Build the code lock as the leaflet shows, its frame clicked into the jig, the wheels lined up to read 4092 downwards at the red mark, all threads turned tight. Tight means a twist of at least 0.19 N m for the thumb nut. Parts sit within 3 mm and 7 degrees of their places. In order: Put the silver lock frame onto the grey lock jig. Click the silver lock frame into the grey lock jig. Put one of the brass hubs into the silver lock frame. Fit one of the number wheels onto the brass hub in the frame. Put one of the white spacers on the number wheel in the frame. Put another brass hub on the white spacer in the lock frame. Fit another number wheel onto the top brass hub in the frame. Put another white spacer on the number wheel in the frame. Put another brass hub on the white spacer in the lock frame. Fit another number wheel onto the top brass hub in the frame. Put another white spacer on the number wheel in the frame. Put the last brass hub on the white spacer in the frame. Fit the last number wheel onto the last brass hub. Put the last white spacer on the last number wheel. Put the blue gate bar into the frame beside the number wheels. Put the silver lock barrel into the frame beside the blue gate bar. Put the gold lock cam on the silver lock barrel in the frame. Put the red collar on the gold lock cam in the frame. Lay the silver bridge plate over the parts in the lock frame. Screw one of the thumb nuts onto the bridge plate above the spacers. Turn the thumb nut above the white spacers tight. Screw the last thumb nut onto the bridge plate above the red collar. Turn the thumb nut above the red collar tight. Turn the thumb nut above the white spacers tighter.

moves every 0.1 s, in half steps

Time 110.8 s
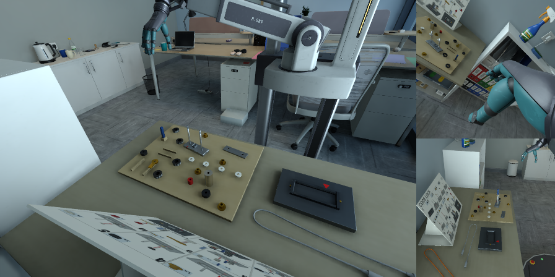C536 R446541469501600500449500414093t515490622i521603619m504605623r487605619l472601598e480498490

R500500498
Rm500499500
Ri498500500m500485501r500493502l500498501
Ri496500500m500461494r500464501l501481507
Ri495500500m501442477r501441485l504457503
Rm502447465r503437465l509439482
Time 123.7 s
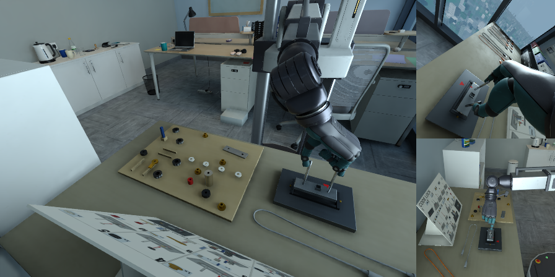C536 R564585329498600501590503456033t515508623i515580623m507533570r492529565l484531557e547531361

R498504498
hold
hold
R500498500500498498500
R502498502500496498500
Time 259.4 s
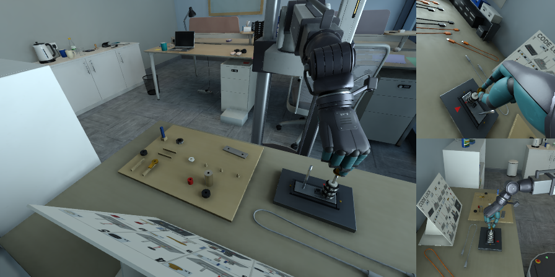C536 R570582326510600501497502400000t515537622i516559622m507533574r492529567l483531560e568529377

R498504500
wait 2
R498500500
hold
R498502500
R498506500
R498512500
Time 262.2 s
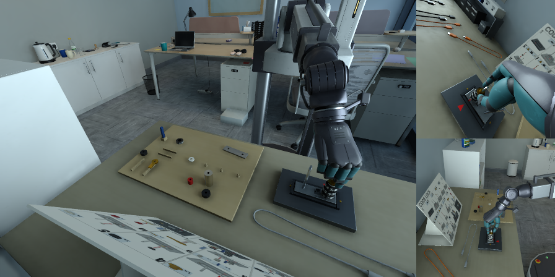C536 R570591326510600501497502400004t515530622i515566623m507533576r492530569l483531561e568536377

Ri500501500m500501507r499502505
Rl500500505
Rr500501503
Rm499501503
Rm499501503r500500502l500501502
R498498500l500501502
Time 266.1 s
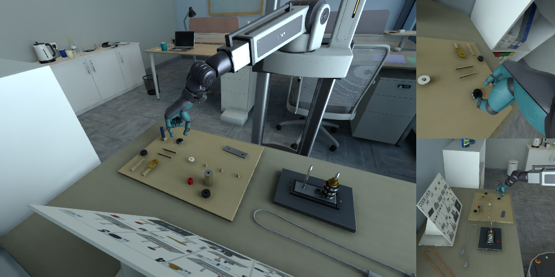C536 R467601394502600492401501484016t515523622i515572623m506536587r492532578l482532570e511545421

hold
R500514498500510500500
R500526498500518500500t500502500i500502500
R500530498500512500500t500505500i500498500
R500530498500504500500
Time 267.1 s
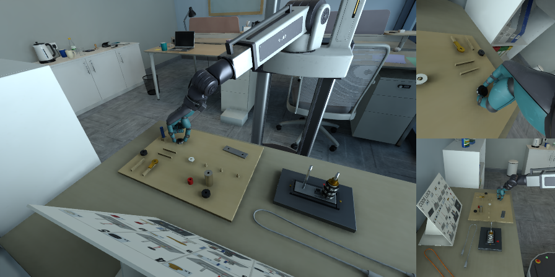C536 R467607394501600491400501493009t515528622i515569623m506536587r492532578l482532570e512550419

Rt500504500i500496500
Rt500501500i501500500
Rt500505498i500496499m500499498r500499499l501500499
Rt501506498i501495499m500498496r500499496l501499496
Rl502499496
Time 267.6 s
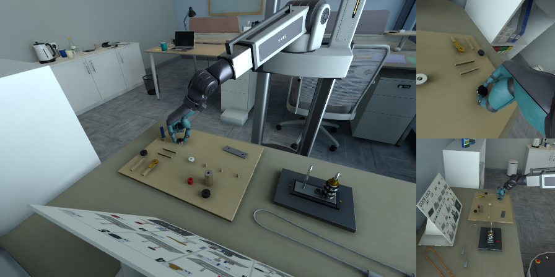C536 R467607394501600491400501493007t515529622i515567623m506536585r492531577l482532569e512550419

R498500498m500498496r500499496l501499496
R500486498m501498496r500499496l501499496
R508470493500494500500m501498496r500499496
R538464473500478500500m500499496r500499496l501500497
R569468453500464500500m500499497r500499496
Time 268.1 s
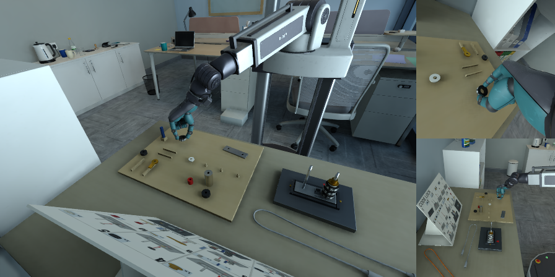C536 R473601390502600492402501483005t516530622i515567623m507533579r492530571l483530563e515546419

R591470437500452500500
R603470430500444500500t500506499m500500497r500500497
R607472428500442498500
R607472426500442498500
R607472426498442498500
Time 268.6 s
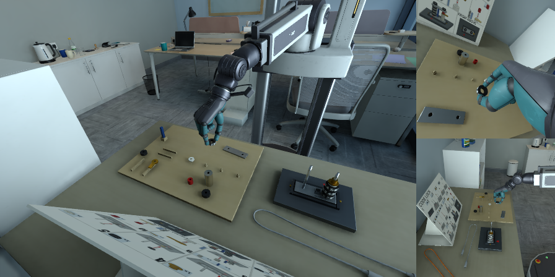C536 R501593372505600495423500436005t515530622i515567623m507533576r492529569l483531561e532539414

R607472426498442496500
R609472425500440496500
R607470426500440496500
R607472428498442496500
R609470425498442496500
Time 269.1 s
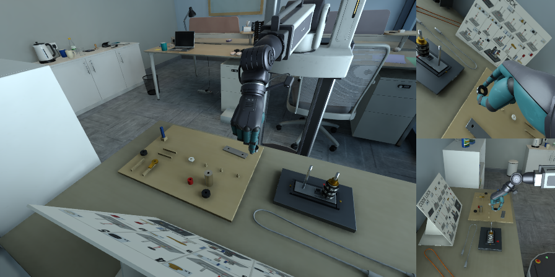C536 R530585352508600499467501406005t515530622i515568623m507533576r492529569l483531561e543532403

R607472426500442496500
R607472426500440496500
R607472426500442496500
R607472428498442498500
R597476434498448496500
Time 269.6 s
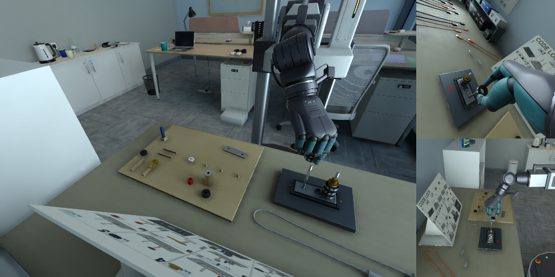C536 R560578333508600504521502402005t515530622i515568623m507533576r492529569l483531561e554526383

R580484446500456496500
R551498462500470498500
R527514480500484498500
R511526491
R504528496500498498500
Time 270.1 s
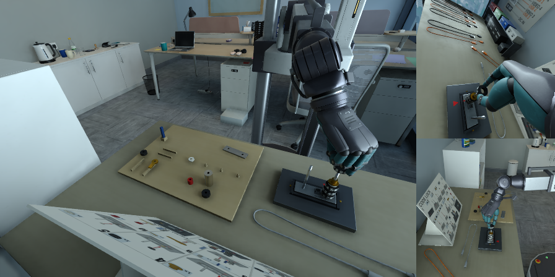C536 R570580326508600506539502408005t515530622i515568623m507533576r492529569l483531561e559527371

R500518498
hold
hold
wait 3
R498498500
hold
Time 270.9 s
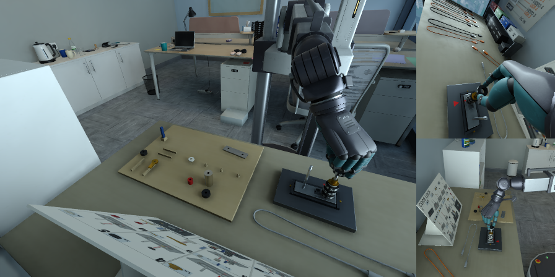C536 R570582325508600505539502408005t515530622i515568623m507533576r492529569l483531561e559529371

hold
hold
R496508502500496500500
R496518502500492500500
R496526500
R496528500
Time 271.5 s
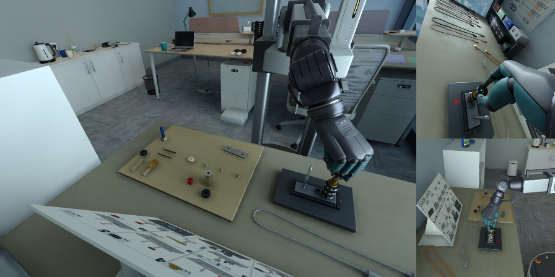C536 R570585326508600506543502410005t515530622i515568623m507533576r492529569l483531561e558532370

R498520500
R498510500
R498504500
R498502500
hold
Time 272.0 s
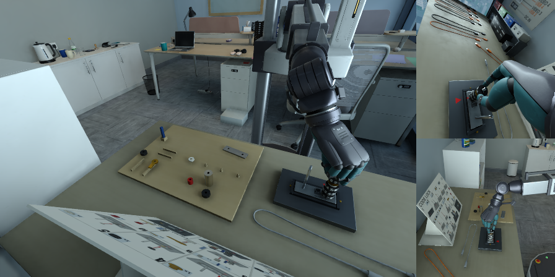C536 R570588326508600506542502409005t515530622i515568623m507533576r492529569l483531561e558534370

hold
R498508500t501507498i500493499l501500500
R498514500i501493499m500500499r500500498
R498510498t500502500i500498500r500500499l500501500
Rt500499500i501500500m500500501r500500501l500500501
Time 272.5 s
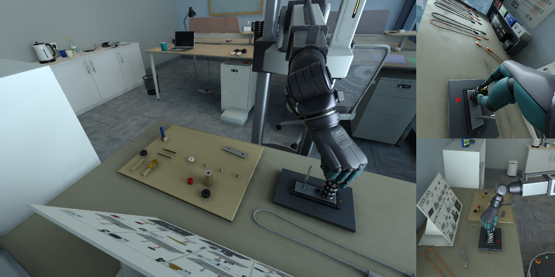C536 R570590326508600506543502410006t516530622i515568623m507533575r492529569l483531561e558536370

R498500500i500501500m500500501r500500501l500500501
Rt500499500i500501500
Rt500499500i500502500
Rt500497500i500503500r500500499
hold
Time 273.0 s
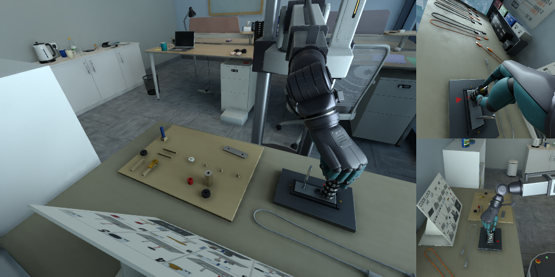C536 R570590326508600506542502409010t515527622i516571623m507533576r492529570l483531562e558536370

Rt500494500i500503500m500501503r499501503l500500502
Rt500496500l500500504
Rm500501503r499502505l500500505
Ri499500500m500501503r500501503l500500505
Rm500501503r500501503
Rm500501503r500500502l500501502
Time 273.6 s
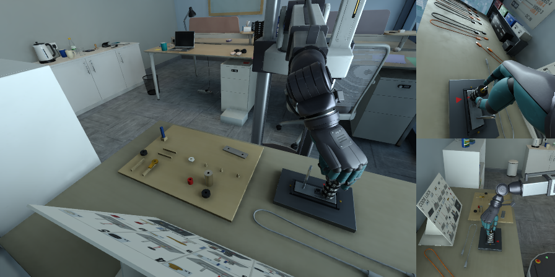C536 R570590326508600506542502409016t515523622i515573623m507535581r492531576l482530567e558536370

Rm499501503r500500502l500501502
R498496500m499501503
R498482500m500501503r500500501l500501502
R498466500t500502500i500499500m500501504l500501502
R490452503500502500500t500501500i500498500
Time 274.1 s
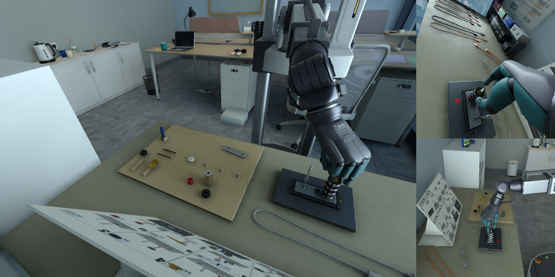C536 R570585326508600506542502409016t515523622i515572623m506536586r492531578l482532570e558533370

R475448510t500506499i501495500m500500501r500500499l501501500
R438476527500504500500t499502500i500499500m500500501r499500500l500501501
R401506544500506500500t500501500
R384524551500506498500t500505499i500495499m500500499r500500499l501500500
R382526553500506500500t500499500i500499500m500501500r501500500l501500501
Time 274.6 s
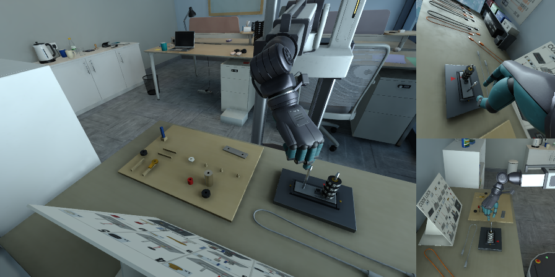C536 R548583336509599505538501408009t515528622i515568623m506536587r491532578l482532570e543530379

R382524551500508502500t500499500
R382524551500508500500
R382526553500506500500r499500500
R380526553500508502500
R382524551500508502500
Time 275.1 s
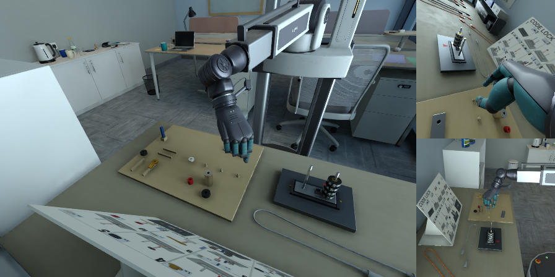C536 R519589349509600503532500405012t515526622i515569623m506537587r491532579l482532571e518536392

R382524553502508502500
R382524553502506502500
R384524551500506502500
R393524546500508500500
R409522539
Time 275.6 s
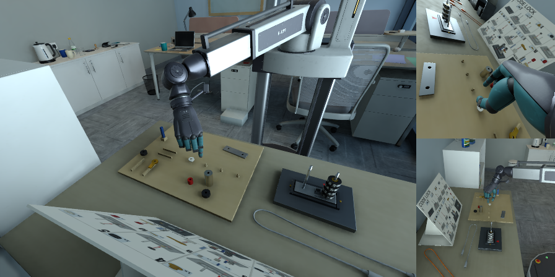C536 R485596364510599502525499403012t515526622i515569623m506537587r491532579l482532571e491541404

R444526524502504502500
R475528510
R494518500500500502500
hold
hold
hold
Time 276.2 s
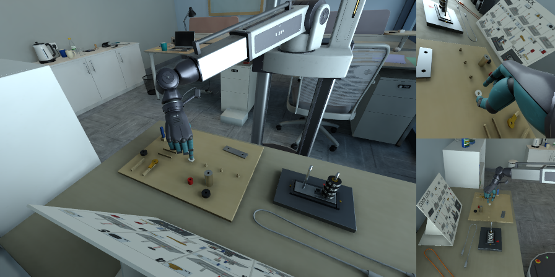C536 R480601367509600502524500403012t515526622i515569623m506537587r491532579l482532571e485546406

hold
hold
hold
R502502498
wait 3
R498512500
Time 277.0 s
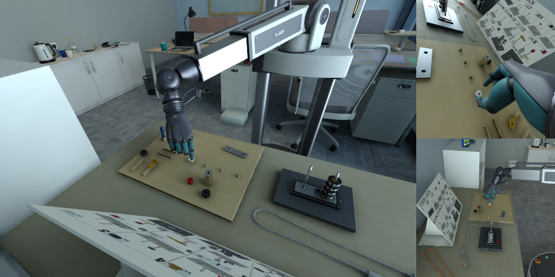C536 R480601366509600502524500403012t515526622i515569623m506537587r491532579l482532571e485546406

R498526498t500502500i500499500
R500530498t500505500i500496500
R500528500i500496500
R500518500t500504500i500495499
Rt500504500i501496499
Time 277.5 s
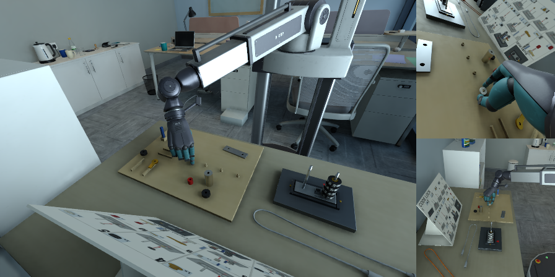C536 R480607366509600502524500403006t515530622i515566623m506537587r491532579l482532571e485551406

Rt500504500
Rt500504500i500501500
Rt500501500i499506501m500499500
Rt501505498i500501500m500499498r500499497l501500498
Rt500507498i500497500m500498496r500499496l501499496
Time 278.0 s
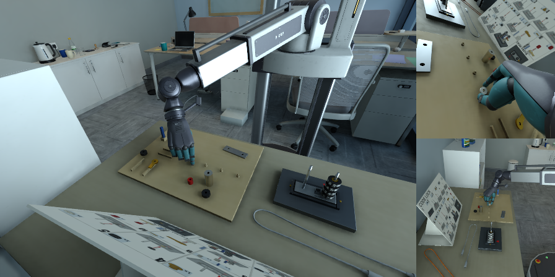C536 R480607366509600502524500403003t515533622i515567623m506536587r491532578l482532570e485551406

Ri501495499m500498496l502499496
Rt500505498m500498496r500499496l502499496
Rt500506498i500496499m500498496r500499496l502500496
Rt501506498m500498496r500499496l501500496
Ri500497500m500499496r500499496
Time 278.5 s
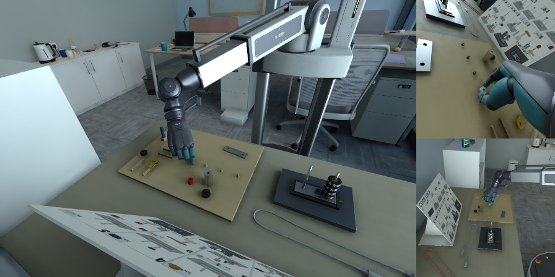C536 R480607366509600502524500403000t515535621i516564622m506534581r491530573l483531564e485551406

Rm500499496r500499496l500500497
Ri501496499m500499496r500499496
Rt501507498i501495499m500499496r500499496l501500498
Rt501508498i501494499r500500496
Rm500500497
